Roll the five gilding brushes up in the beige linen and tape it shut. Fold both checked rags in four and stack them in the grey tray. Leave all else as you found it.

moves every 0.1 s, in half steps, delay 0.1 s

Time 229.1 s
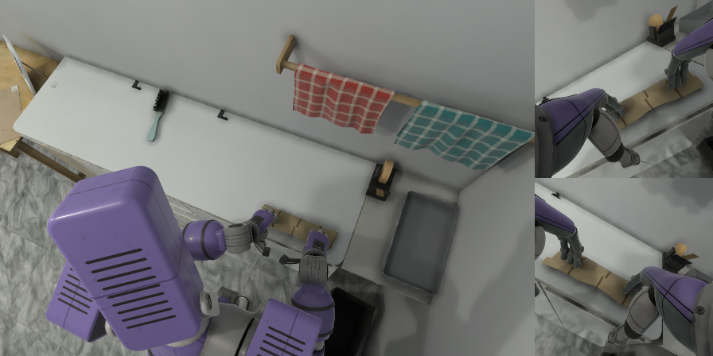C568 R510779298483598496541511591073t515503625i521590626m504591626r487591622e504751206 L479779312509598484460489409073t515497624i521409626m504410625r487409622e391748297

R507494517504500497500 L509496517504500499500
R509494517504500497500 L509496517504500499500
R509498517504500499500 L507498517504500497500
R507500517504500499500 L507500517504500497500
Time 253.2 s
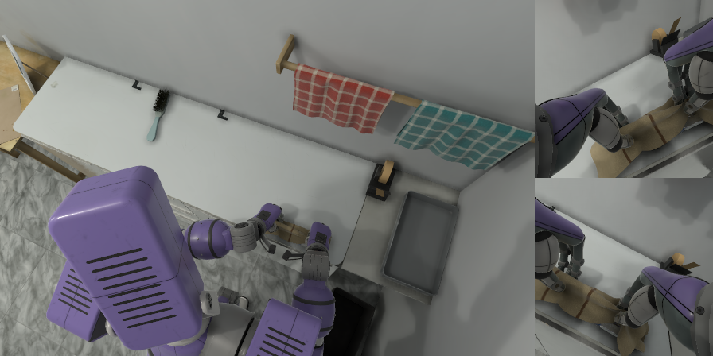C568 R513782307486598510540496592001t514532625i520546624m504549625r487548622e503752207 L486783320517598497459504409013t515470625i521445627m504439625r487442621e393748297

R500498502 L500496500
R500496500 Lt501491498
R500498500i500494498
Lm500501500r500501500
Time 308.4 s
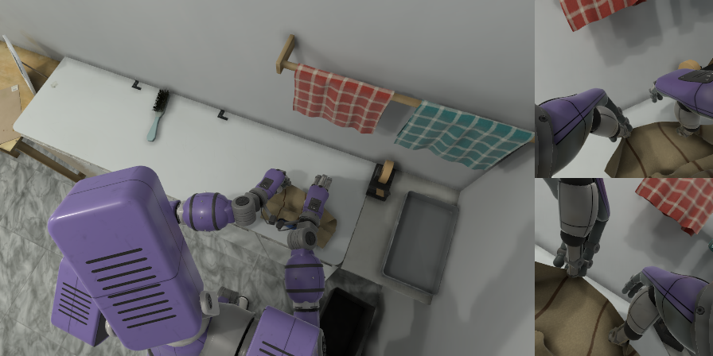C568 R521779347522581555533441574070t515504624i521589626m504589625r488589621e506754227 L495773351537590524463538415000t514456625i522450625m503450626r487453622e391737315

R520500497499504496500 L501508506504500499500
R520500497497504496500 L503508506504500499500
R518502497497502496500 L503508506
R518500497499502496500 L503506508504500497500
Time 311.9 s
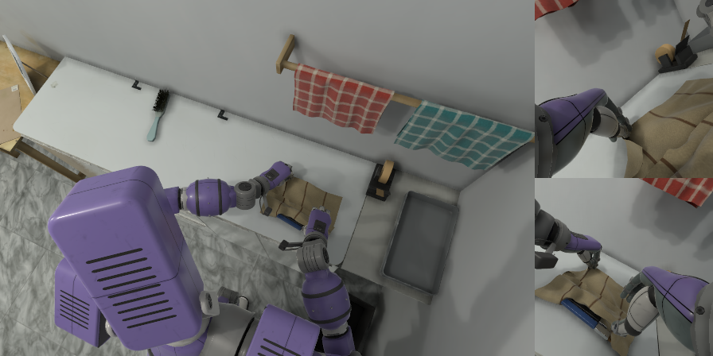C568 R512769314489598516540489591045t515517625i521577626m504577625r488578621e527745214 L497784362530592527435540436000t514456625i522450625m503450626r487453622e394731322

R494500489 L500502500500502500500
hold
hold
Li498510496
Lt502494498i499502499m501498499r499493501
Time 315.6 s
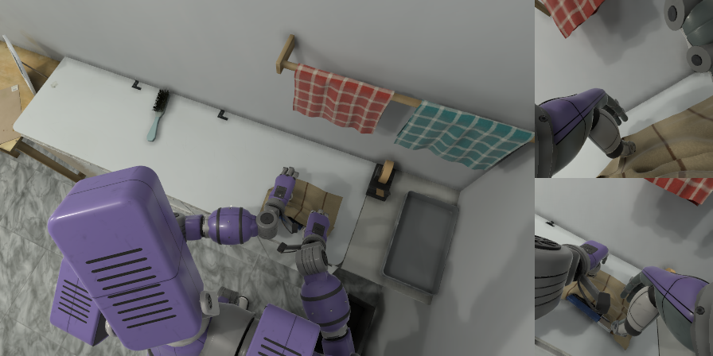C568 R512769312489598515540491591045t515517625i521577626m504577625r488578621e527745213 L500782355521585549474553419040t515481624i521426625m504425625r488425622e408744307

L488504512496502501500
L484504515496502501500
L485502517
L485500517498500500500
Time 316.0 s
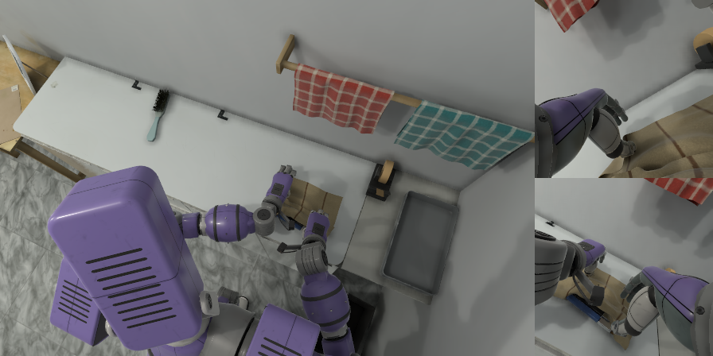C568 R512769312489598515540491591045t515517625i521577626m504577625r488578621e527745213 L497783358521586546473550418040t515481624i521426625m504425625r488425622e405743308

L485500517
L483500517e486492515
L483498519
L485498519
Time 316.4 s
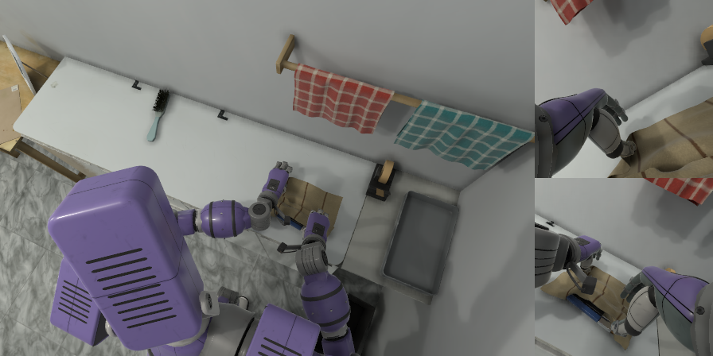C568 R512769312489598515540491591045t515517625i521577626m504577625r488578621e527745213 L493783362521587545473550418040t515481624i521426625m504425625r488425622e401741311

L487500518
L487500520
L487498520
L487498520
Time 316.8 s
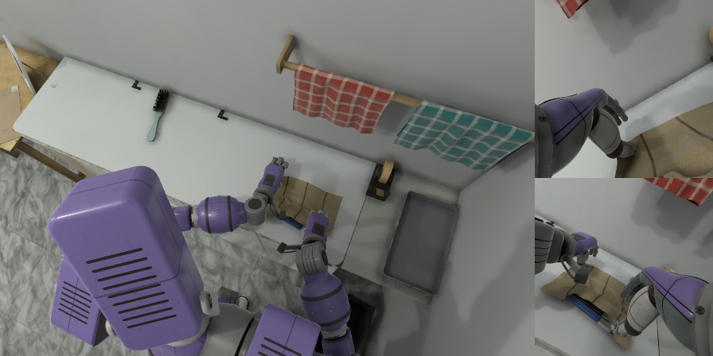C568 R512769312489598515540491591045t515517625i521577626m504577625r488578621e527745213 L491783365521587545473550418040t515481624i521426625m504425625r488425622e400741312

L487498520
L489498520
L493498516
L496498511
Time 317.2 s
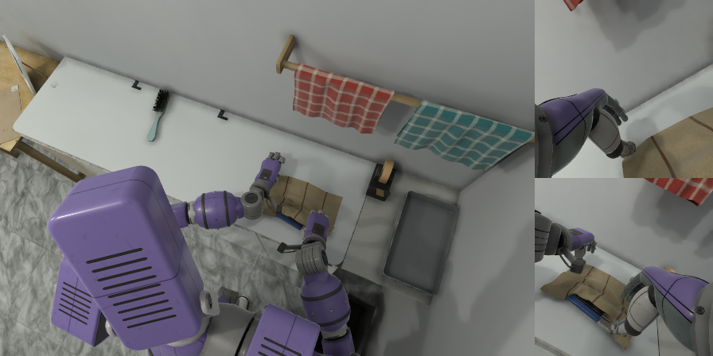C568 R512769312489598515540491591045t515517625i521577626m504577625r488578621e527745213 L488782370521587545473550418040t515481624i521426625m504425625r488425622e397739313

L497498507
hold
hold
hold
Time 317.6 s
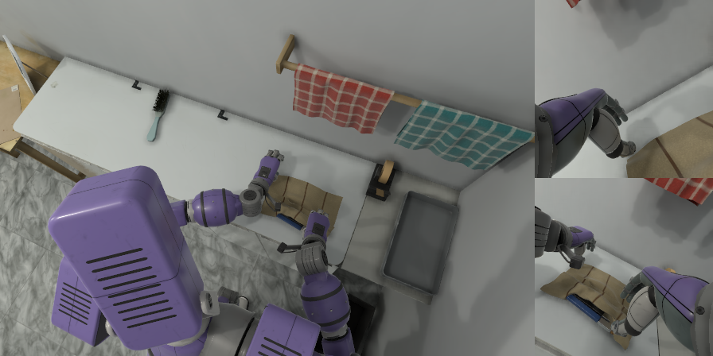C568 R512769312489598515540491591045t515517625i521577626m504577625r488578621e527745213 L487782371521587545473550418040t515481624i521426625m504425625r488425622e397739314

R492504501498502500500 L499496494496502503500t500495500i500505500m500505500r500505500
R484510503496504499500 L500490488493506505500
R477516506495506497500 L499484482491510506500t500495500i500505500m500505500r500505500
R469522507495506497500 L498482478487514506500t500499500i499500500m500501500r500503500
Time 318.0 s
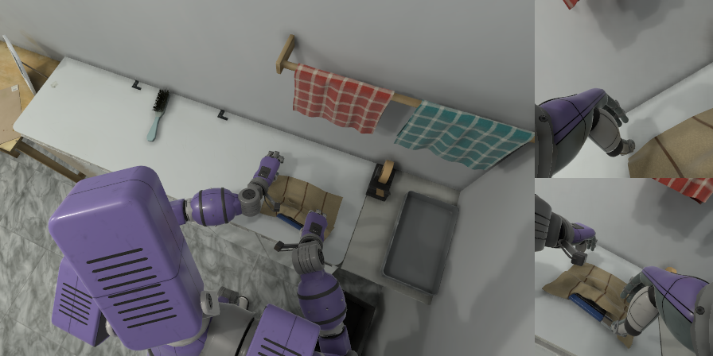C568 R509771313490599513543493590045t515517625i521577626m504577625r488578621e524747215 L487780369520589541468545417031t515476624i521431625m504430625r488430621e395738315

R469524507493506497500 L498484476485516507500t500496500i500502500m500501500r500502500
R475520506493508497500 L500488476485514507500t500499500m500502500e485478521
R479520506493508497500 L500492476485514509500t500498500m500501500
R481520505493506497500 L500496476485514507500t500494499i500504499m500503499
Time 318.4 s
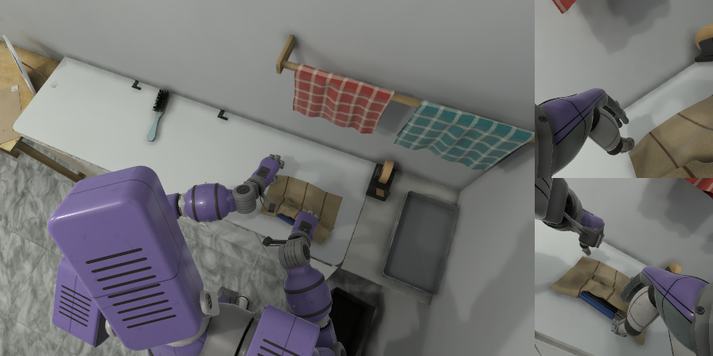C568 R503776314493599508547496588045t515517625i521577626m504577625r488578621e517751219 L487778363519594528456534417027t516474624i521433625m504432625r488432621e392733319

R483520505495506497500 L498502478485514507500t500499500i500501500m500501500
R487518504495504497500 L501504480483514505500i500499500
R489516504496504499500 L501510482483514505500
R490514504496504499500 L501514482483514505500
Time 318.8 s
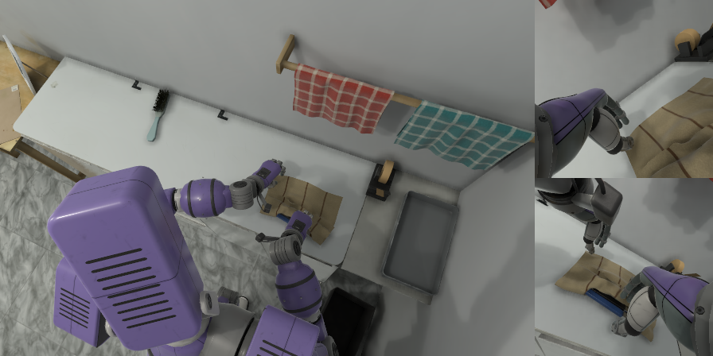C568 R500780315495600505551498586045t515517625i521577626m504577625r488578621e512752222 L487779358517597515446522418025t515473624i521433625m504433625r488432621e390731322

R490516504495504497500 L501520482483514505500
R492516503 L501522482485512505500
R494512501498502498500 L502520486489510504500
R498508500 L500516490490508502500
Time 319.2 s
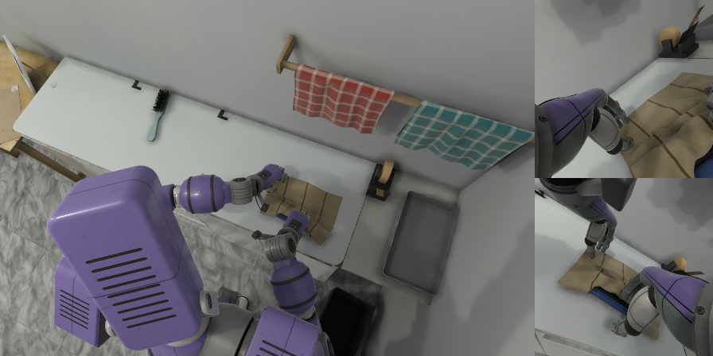C568 R498783316497600502553500585045t515517625i521577626m504577625r488578621e510753223 L487783353514599502438511422025t515473624i521433625m504433625r488432621e390729323

R500504500498502500500
L500502498498500500500
hold
hold
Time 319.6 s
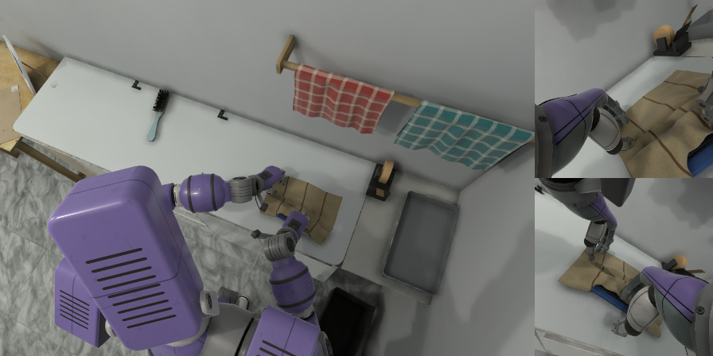C568 R498783316496600502553501585045t515517625i521577626m504577625r488578621e509753224 L487785353514599499437508423025t515473624i521433625m504433625r488432621e390729323

L500504500
L500508500
L500510500
L500510500
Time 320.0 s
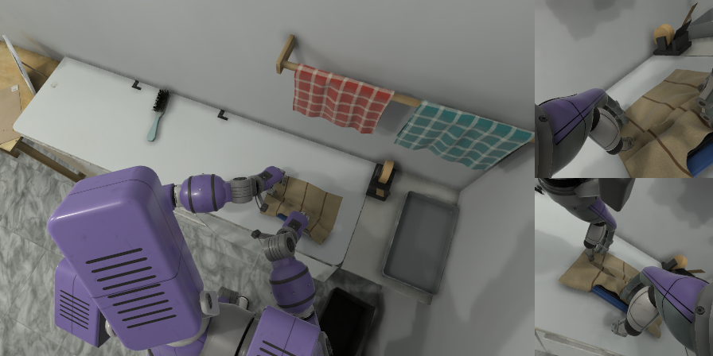C568 R498783316496600502553501585045t515517625i521577626m504577625r488578621e509753224 L487786353514599499437508423025t515473624i521433625m504433625r488432621e390729323

hold
hold
hold
L500502500
L500504500
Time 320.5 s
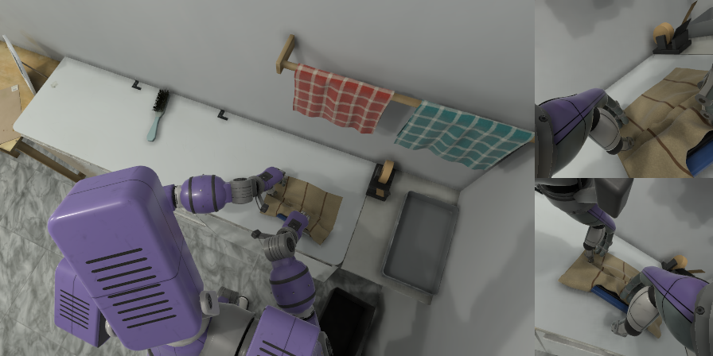C568 R498783316496600502553501585045t515517625i521577626m504577625r488578621e509753224 L487787353514599499437508423025t515473624i521433625m504433625r488432621e390730323

L502506500
L502506500
L500508500t499501500
hold
hold
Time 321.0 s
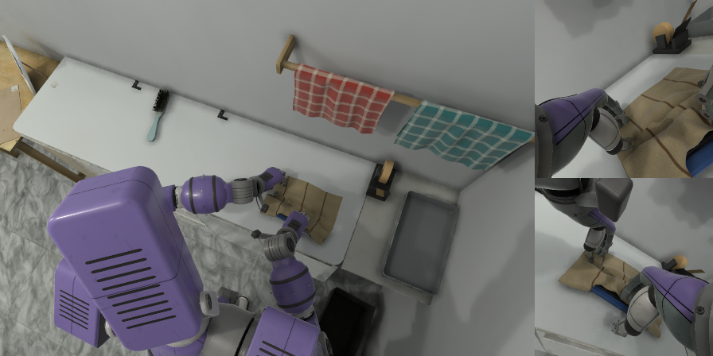C568 R498783316497600502553500585045t515517625i521577626m504577625r488578621e509753224 L487787353514599499437509423025t515473624i521433625m504433625r488432621e391730323

hold
Lt500502501
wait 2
R500500500
R497500496
R495500493
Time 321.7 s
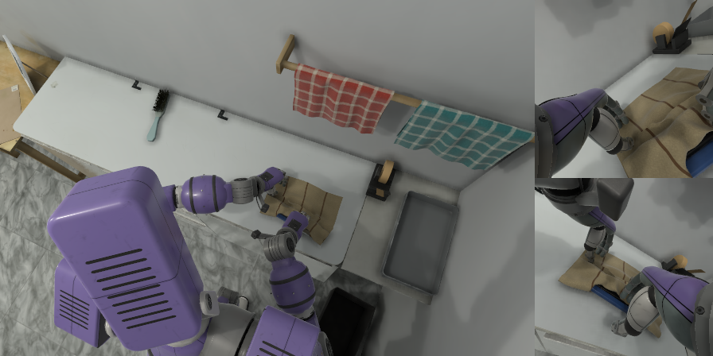C568 R498783315496600502553501585045t515517625i521577626m504577625r488578621e509753223 L487787353514599499437508423025t515473624i521433625m504433625r488432621e391730323

R494500491502498498500 L498506500
R497504492 Lt500502501
R497508494
R500508500 Lt499503501
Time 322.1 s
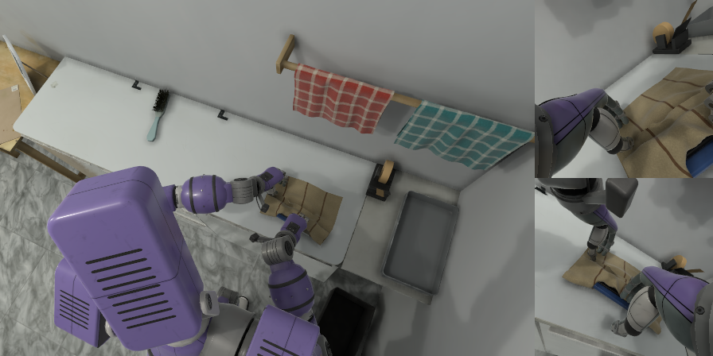C568 R497784313497600502553499585045t515517625i521577626m504577625r488578621e509753221 L487787353514599499437508423025t515473625i521433625m504433625r488432621e391730323

R503504508
R506500513
R506500513
R506502511e508498513
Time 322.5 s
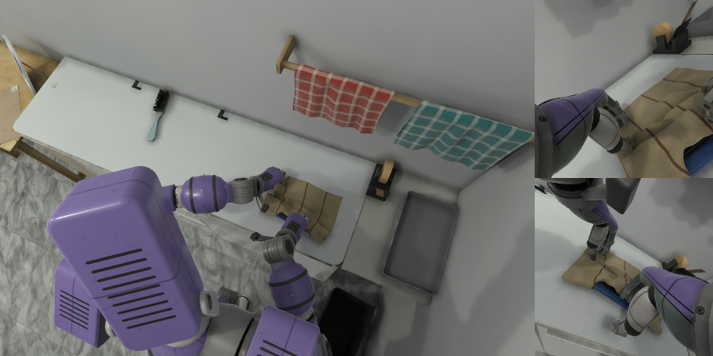C568 R498785315497600502553499585045t515517625i521576626m504577625r488578621e509753223 L487787353514599499437508423026t515473625i521433625m504433625r488432621e391730323

R506500511 Lt499503500
R508500511
R508500511i500501500
R506500511
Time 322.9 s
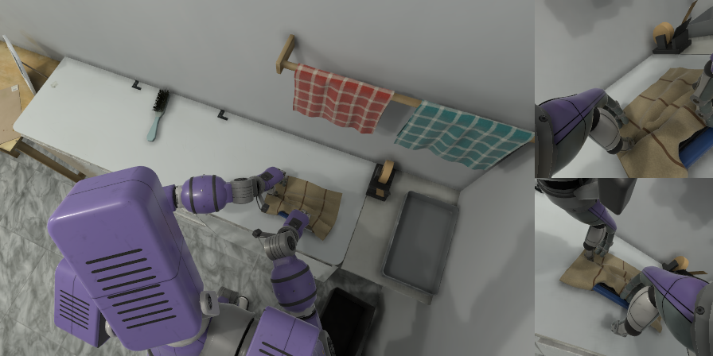C568 R499785318497600502553499585045t515517625i521576626m504577625r488578621e511753225 L487787353514599499437508423026t515474624i521433625m504433625r488432621e391730323

R506500511
R506500509i499502500 L498508498
R505500507
hold
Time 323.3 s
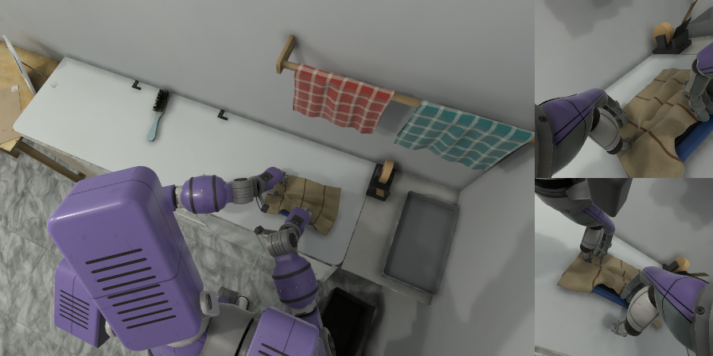C568 R500785319497600502553499585045t515517625i521577625m504577625r488578621e511753226 L487787353514599499437509423026t515473624i521433625m504433625r488432621e391730323

hold
hold
Ri501501500
R500502502
R500504502 Lt500504500
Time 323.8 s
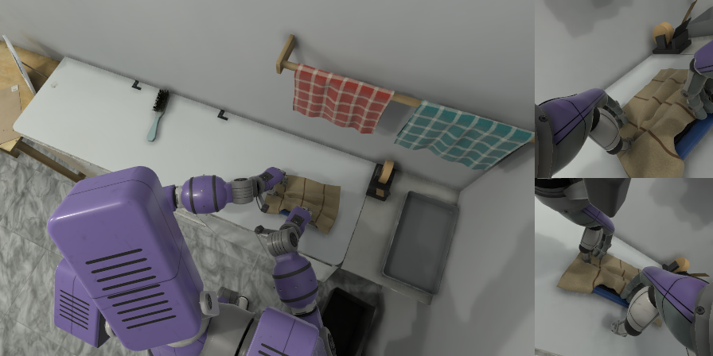C568 R500785320497600502553499585045t515517625i521577625m504577625r488578621e511753227 L487787353514599499437508423026t515473624i521433625m504433625r488432621e391730323

R500506500 L498508500
R500506500i500500499
R500506500
R500500500 Lt500499500i500501500m500501500r500505500
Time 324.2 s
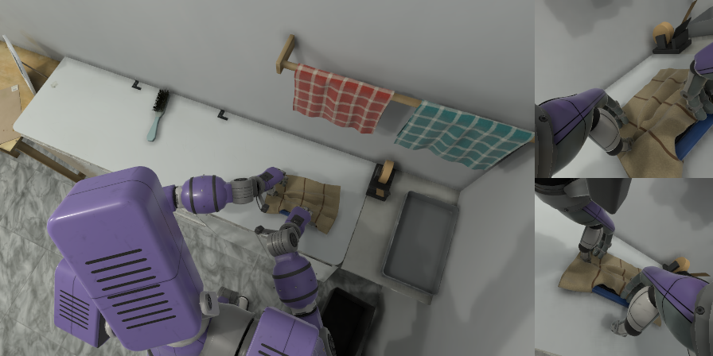C568 R501785320498600503553499585045t515517625i521577625m504576625r488578621e511753227 L487787353514599499437508423026t515474624i521433625m504433625r488432621e391730323

Ri500500501 Lt500494499i500503499m500502499r500506500
Lt501490498i499506499m500503499
Lt501491498m500503499
Rm499500500 Lr500502500
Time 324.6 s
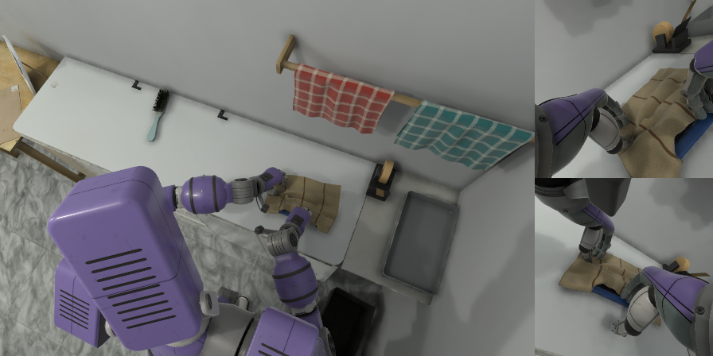C568 R500785320498600502553499585045t515517625i521577625m504577625r488578621e511753227 L487788353514599499437508423014t516465622i521438624m504436624r488438621e391730322

Lt500497500i500503500m500503500r500502500
Lt499501501i500501500m500502500r500502500
L500504500t499503501i500499500r500502500
Rm501500500 L500506500t499503501i500499500r500503500
Lt499505502i500498501m500500501
hold
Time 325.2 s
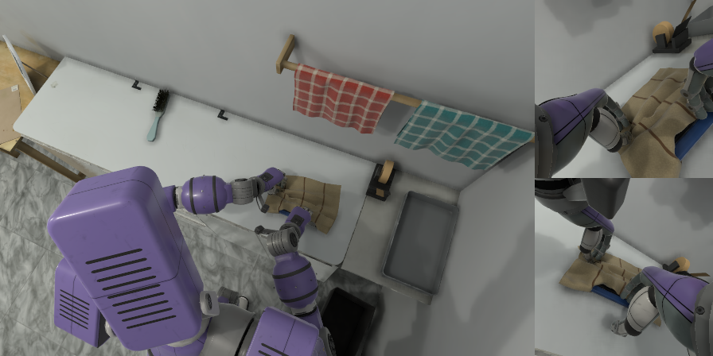C568 R500785320497600502553499585045t515517625i521577625m504577625r488578621e511753227 L487788353514599499437509423011t516464622i520438625m504439624r488442621e391730322

L500508500t499506502
hold
L498508498r500501500
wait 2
R500500500498498500500
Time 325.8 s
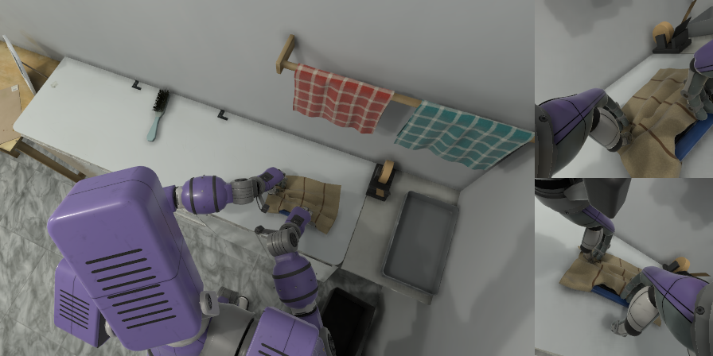C568 R500785320497600502553499585045t515517625i521577625m504577625r488578621e511753227 L487788353514599500437509423011t516464623i520437625m504439625r488443621e391730322

R500498498498496500500
R499496496500492500500
R499496492500488502500
R499498492500488502500
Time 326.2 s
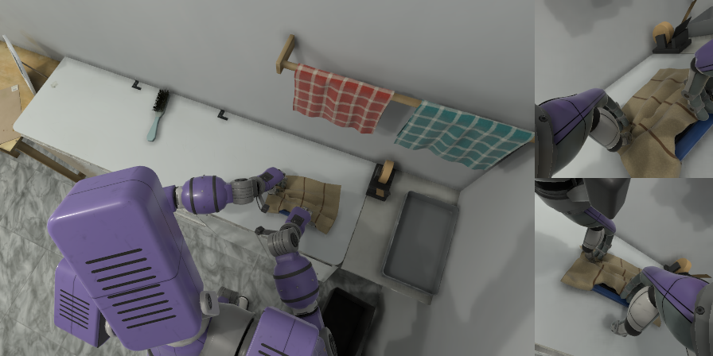C568 R500785319497600502550500587045t515517625i521577626m504577625r488578621e512753226 L487788353515599500437509423011t516464623i520437625m504439625r488443621e391730322

R499502494500488500500
R499504496500490500500
R500502498500494500500
R502500498
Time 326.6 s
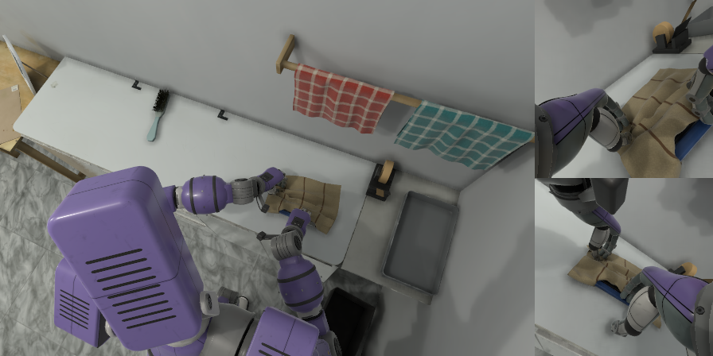C568 R500785317497600501541500591045t515517625i521577626m504577625r488578621e515751224 L487788353514599500437509423011t516464623i520437625m504439625r488443621e391730322

hold
hold
hold
R500502502
hold
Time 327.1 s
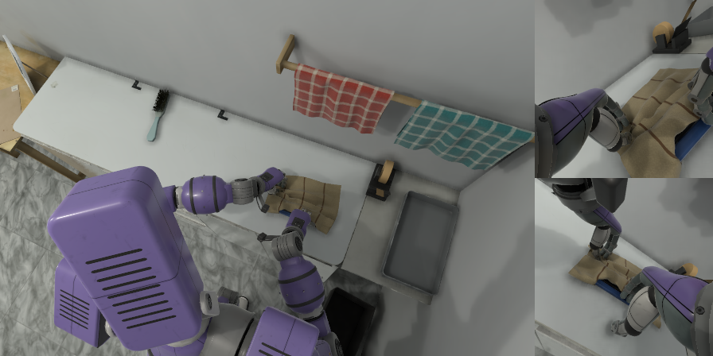C568 R500785317497600501541500591045t515517625i521577626m504577625r488578621e515751224 L487788353514599500437509423011t516464623i520437625m504439625r488443621e391730322

R500504500
R500504500
R500506500
hold
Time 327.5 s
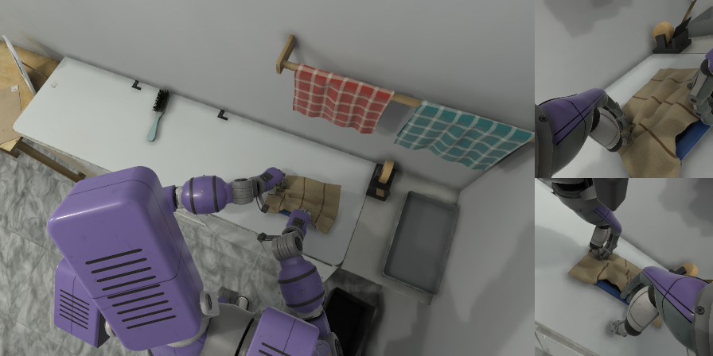C568 R500785317497600502541500591044t515517625i521577625m504576625r488578621e515751224 L487788353514599500437509423011t516464623i520437625m504439625r488443621e391730322

R498504500
R494504501m499501501
R492504503
R492504503
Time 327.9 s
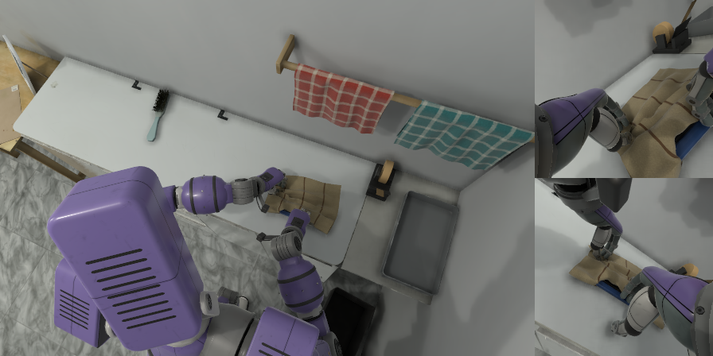C568 R499785318497600502541499591044t515517625i521577625m503576625r488578621e515752224 L487788353514599500437509423011t516464623i520437625m504439625r488443621e391730322

R492504503
R492504503
R492504503m501502501
R490504504
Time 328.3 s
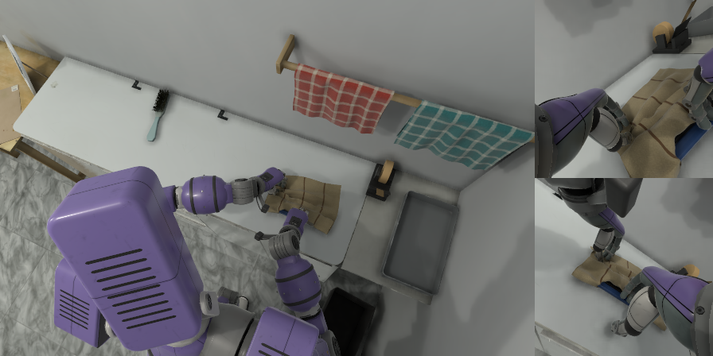C568 R498785318497600502541499591044t515517625i521577626m503576625r488578621e514752225 L487788353514599500437509423011t516464623i520437625m504439625r488443621e391730322

R490504504
R492504503
R492504503m500502501
R492504503
